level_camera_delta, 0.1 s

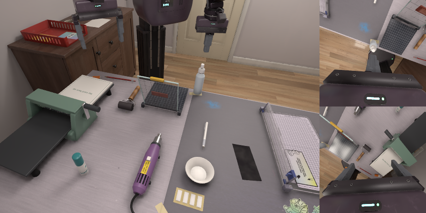R -176 248 578, 0 100 0, -88 0 -47, 110. L 200 336 727, 0 100 -1, -100 0 2, 0. Camera 564, 1 67 74, 100 -2 0

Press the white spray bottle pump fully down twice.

R500500500500500500500 L498502502500502500500
